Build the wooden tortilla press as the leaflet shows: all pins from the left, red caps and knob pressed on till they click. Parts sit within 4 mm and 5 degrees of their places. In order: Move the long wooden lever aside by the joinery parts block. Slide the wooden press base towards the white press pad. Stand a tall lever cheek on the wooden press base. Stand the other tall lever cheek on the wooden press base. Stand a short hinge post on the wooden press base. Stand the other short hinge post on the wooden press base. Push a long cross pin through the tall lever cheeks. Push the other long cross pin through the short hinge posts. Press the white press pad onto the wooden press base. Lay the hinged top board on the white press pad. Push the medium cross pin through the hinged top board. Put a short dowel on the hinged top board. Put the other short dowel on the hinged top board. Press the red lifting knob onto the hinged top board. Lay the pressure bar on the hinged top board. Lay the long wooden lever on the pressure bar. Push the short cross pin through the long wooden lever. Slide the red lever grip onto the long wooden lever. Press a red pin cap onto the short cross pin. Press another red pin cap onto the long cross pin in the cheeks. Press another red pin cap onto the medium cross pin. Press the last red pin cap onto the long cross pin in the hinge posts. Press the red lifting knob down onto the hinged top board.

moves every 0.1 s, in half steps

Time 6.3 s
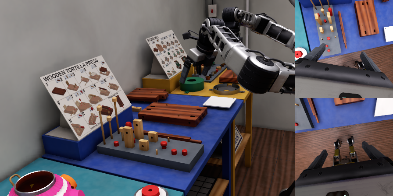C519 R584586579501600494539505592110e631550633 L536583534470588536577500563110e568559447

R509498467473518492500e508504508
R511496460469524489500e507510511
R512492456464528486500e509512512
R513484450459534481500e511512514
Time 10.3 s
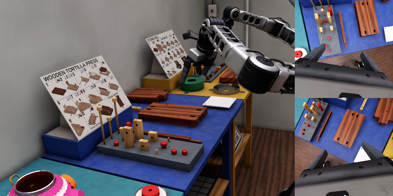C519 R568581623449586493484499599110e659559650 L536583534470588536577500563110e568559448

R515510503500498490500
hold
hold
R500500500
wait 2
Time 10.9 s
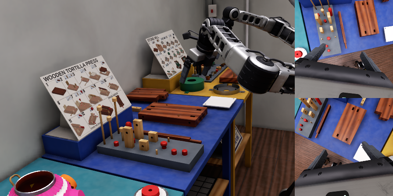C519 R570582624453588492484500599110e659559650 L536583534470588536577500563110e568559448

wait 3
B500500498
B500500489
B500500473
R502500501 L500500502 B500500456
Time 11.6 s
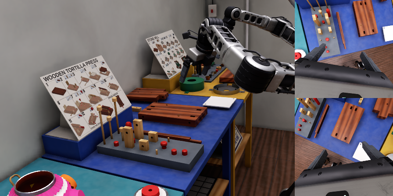C519 R573582627453588494487500599110e664559650 L536583538472588538580500560110e565559451

R503500503 L501500504 B500500443
L501500504 B500500436
R500500502 B500500435
B500500441
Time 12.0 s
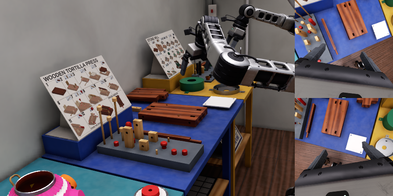C519 R594582643453588502505500600110e687559648 L541583562479588542589500545110e554559471

B500500452
R500500498 B500500467
R497500497 B501500485
L497500497 B507500498
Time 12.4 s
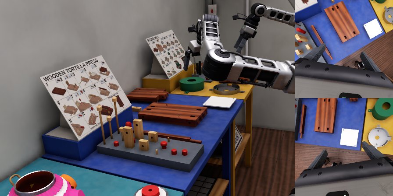C519 R607583649453588507516500599110e701559645 L546583575483588544594500535110e549559483

L497500497 B519500502
B534500501
B547500500
B555500500
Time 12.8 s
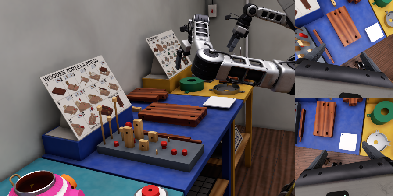C519 R597582657453588507516500599110e690559654 L536582582483588544593500536110e539559490

B559500500
B560500500
B556500500
B548500500
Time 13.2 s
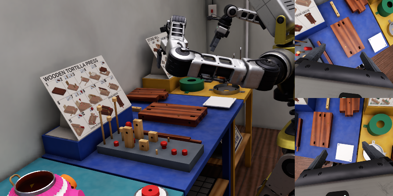C519 R577583673453588507516500599110e670559670 L516583598483588544593500536110e519559507

B536500500
B523500500
B509500499
B500500489
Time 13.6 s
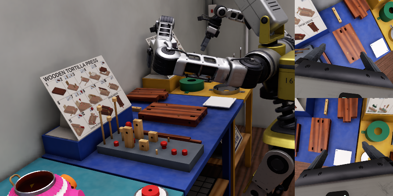C519 R568583681454588507516501599110e661559677 L507583606484588544594500535110e511559514

B498500476
B499500471
B500500480
hold
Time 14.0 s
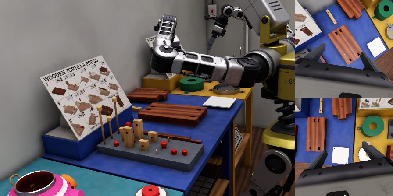C519 R578583684454588510522500597110e670559674 L512583613486588545596500529110e509559521

hold
hold
hold
hold
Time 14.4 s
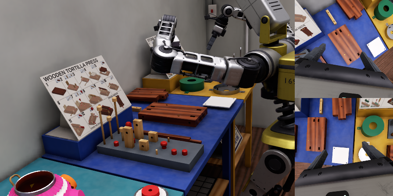C519 R577583684454588510522500597110e670559674 L511583613486588545596500529110e509559521

hold
L489522486498492499460
L477548471497482497460
L465574455495472497460
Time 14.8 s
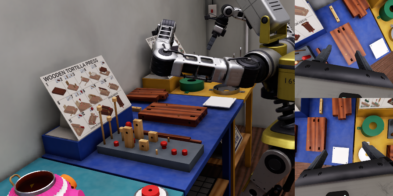C519 R577583684454588510522500598110e670559674 L508589609484589542593499538070e508561518

L459588446495466497477
L456596443495464497500
L455596441495462497500
L455596439498462499500e507530449
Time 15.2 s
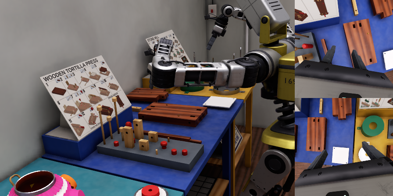C519 R577583684454588510522500598110e670559674 L499610596475591533579499562052e508569508

L455596441498462499500
L453596441498462500500
L453596441498462500500
L456598443500464502500
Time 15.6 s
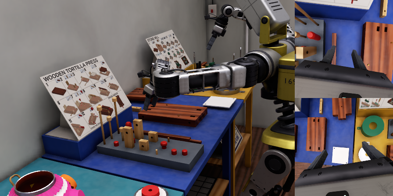C519 R577582684454588510522500597110e670559674 L488631584467591524558500581052e510576499

L459596450500468502500
L469578466500478502500
L480556484500488502500
L491530496
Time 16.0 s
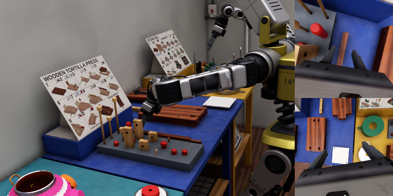C519 R577582684454588510522500597110e670559674 L483646578462591520546500589052e511582496

hold
hold
hold
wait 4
L498518500e497496507
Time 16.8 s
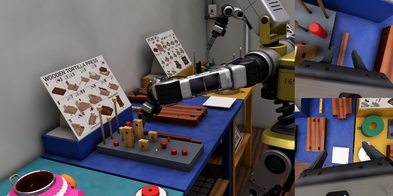C519 R577583684454588510522500597110e670559674 L483646578462591520546500589052e511582496

L496534501e496500511
L493544504e497514513
L493548504e497516513
L495540503e497516515
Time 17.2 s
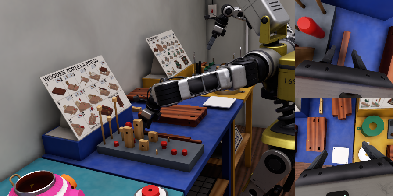C519 R577582684454588510522500598110e670559674 L481655578463591520546500589052e510584499

L494526501e498512511
L498512500
L500504500
hold
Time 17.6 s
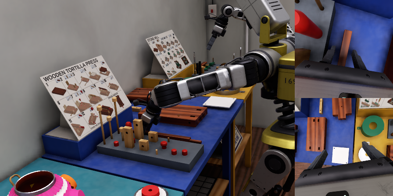C519 R577583684454588510522500597110e670559674 L481659578462591520546500589052e510585500

hold
L500500500500500500460
L500500500500500500460
L500500500500500500460
L500500500500500500478
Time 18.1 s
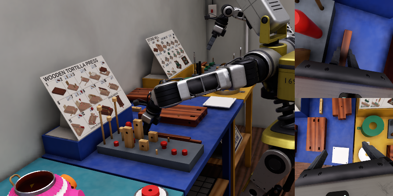C519 R577583684454588510522500597110e670559674 L481659578462591520546500589022e510585500

hold
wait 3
L500480500
L500458500
L506436490
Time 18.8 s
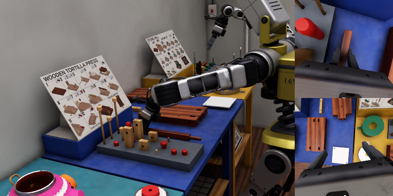C519 R577583684454588510522500597110e670559674 L481653578462590520546500589022e510584499

L515424476
L524414462
L531412448
L532414435
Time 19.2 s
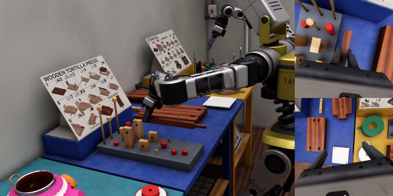C519 R577583684454588510522500598110e670559674 L486635569462590520547500589022e514579488

L528418426
L512430413
L494446403
L476466397
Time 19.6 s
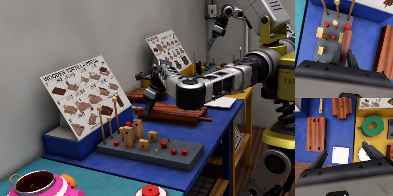C519 R577583684454588510522500598110e670559674 L487621550462590520547500588022e525577471

L463482394
Re502500500 L451498396e560514451
L444510402e548516466
L435526415
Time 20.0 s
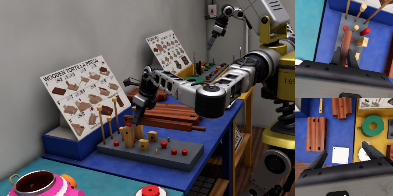C519 R577582684454588510522500598110e670559674 L476621528462590520547499588022e539580460

L428542429
L423560452
L422576473
L425586489
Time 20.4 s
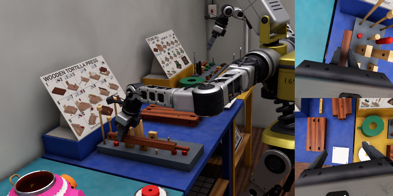C519 R577583684454588510522500597110e670559674 L460635519462590520546500589022e537579461

L434586497
L455574500
L478554501
L492530502
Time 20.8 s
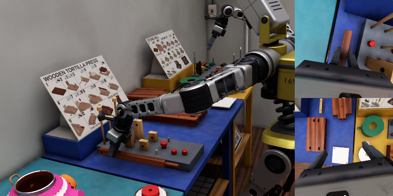C519 R577583684454588510522500597110e670559674 L451649519462590520546500589022e529579467

hold
hold
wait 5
L502500500
L502504500498502499500
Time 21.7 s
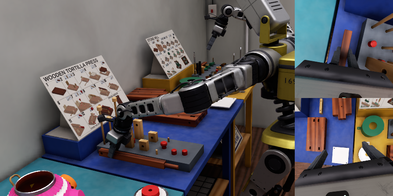C519 R577583684454588510522500597110e670559674 L451650519462590520546500589022e529579468

L502508500
L502510500500500498500
L500510500
L500512500
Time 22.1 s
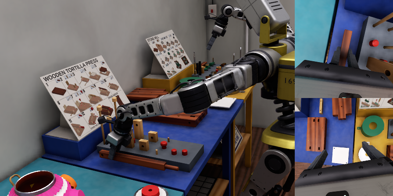C519 R577583684454588510522500597110e670559674 L452652519463591520547500588022e528579469

L500512500
L500510500
L502510500
L502510500
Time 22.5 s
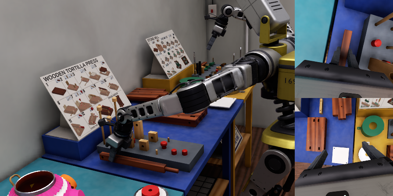C519 R577583684454588510522500597110e670559674 L452655519463591520547500588022e527580469

L500510500
L500510500
L502512500
L502512500
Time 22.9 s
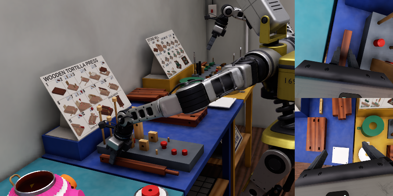C519 R577583684454588510522500597110e670559674 L452657519463591520547500588022e527580470

L500510500
L500508500
hold
hold
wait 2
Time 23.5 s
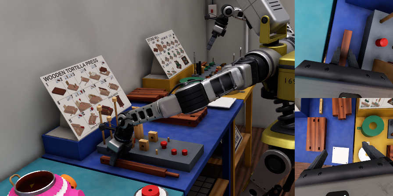C519 R577583684454588510522500597110e670559674 L452659519463591520547500588022e526580470

L500502500500500500512
hold
L500500500
hold
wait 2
